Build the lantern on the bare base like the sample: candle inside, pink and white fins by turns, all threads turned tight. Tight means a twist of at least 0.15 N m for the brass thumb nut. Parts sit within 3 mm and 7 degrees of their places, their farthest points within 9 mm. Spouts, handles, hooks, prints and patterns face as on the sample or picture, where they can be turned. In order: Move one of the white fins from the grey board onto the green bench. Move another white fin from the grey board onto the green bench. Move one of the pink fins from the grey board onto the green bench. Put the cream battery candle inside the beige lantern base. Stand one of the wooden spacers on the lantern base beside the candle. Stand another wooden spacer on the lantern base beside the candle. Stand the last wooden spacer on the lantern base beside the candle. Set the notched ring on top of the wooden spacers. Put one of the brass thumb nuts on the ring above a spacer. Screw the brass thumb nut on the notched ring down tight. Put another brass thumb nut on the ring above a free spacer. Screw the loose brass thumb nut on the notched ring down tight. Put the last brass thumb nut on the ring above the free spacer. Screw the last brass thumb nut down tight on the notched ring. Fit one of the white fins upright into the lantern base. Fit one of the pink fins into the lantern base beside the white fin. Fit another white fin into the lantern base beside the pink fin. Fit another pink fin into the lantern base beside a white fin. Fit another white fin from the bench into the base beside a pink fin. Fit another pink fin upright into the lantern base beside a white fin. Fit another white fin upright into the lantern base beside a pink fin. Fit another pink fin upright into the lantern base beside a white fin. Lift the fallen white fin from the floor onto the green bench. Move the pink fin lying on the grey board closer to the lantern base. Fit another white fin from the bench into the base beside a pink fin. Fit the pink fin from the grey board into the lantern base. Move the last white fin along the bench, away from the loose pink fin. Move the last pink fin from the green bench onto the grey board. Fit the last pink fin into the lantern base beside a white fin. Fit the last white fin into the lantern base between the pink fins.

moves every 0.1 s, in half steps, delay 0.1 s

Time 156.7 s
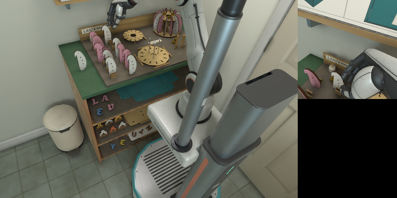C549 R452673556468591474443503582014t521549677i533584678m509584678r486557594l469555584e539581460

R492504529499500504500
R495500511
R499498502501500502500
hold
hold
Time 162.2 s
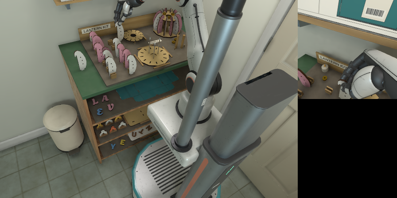C549 R464672559465590475442501582001t521555676i534578678m509577678r486560579l469560572e545579460

R528462427501494498500
R492450419499488498500
R463438420499482498500
R449430420499480498500
R440430422498482499500
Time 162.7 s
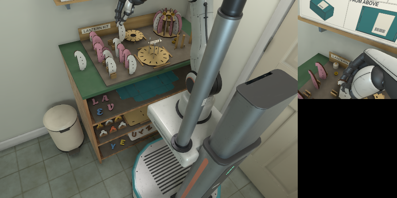C549 R462658539468591472434500575001t521555676i534578678m509577678r486560579l469560572e548569445

R437430419498482501500
R440432416498482499500
R446436413498484499500
R453442405498488501500
R461452399499492502500
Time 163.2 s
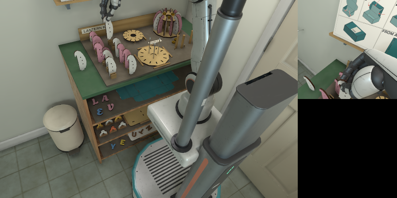C549 R448641516473591468425501566001t521555676i534578678m509577678r486560579l469560572e548564433

R457470396499494502500
R453492396
R449524406498500499500
R449548412499502502500
R455568420499504502500
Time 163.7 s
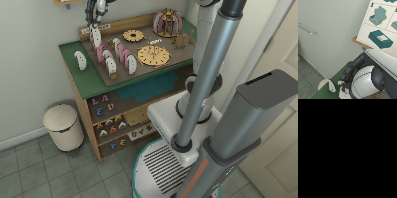C549 R434643489473591467424500565001t521555676i534578678m509577678r486560579l469560572e551561421

R462576426499506502500
R467586431499506502500
R471590438499506502500
R478590451500506500500
R485582465500506500500
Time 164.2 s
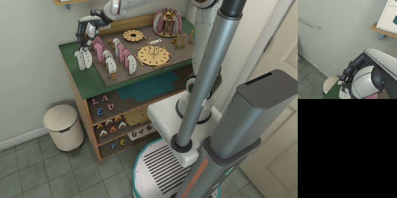C549 R425666472471591469427500568001t521555676i534578678m509577678r486560579l469560572e546562420

R494562482
R500540494
R503516503
hold
hold
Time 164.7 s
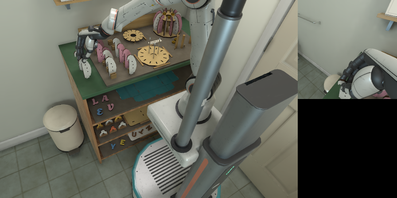C549 R424676470471590469428500569001t521555676i534578678m509577678r486560579l469560572e542563422

hold
R502498499
hold
R502500499
R502504501
R502508501
R502508501
R504508499
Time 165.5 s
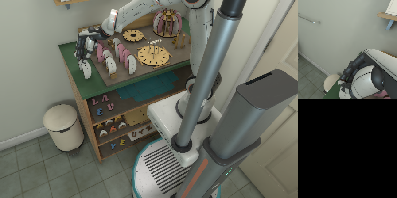C549 R424678470471590469428500569001t521555676i534578678m509577678r486560579l469560572e541563423

R504508499
hold
R502498499
hold
hold
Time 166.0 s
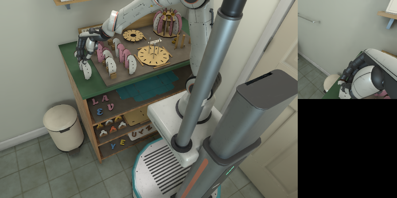C549 R424678470470590469428500569001t522555676i534578678m509577678r486560579l469560572e541563423

Ri498491496r499501500
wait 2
Rt501509497i499495498m500496498
Rt500499500i500500501m500499500r501500500
Ri500501500m500501500
Rt500499500i500501500m500502500
Rt500499500i500502500m500503500
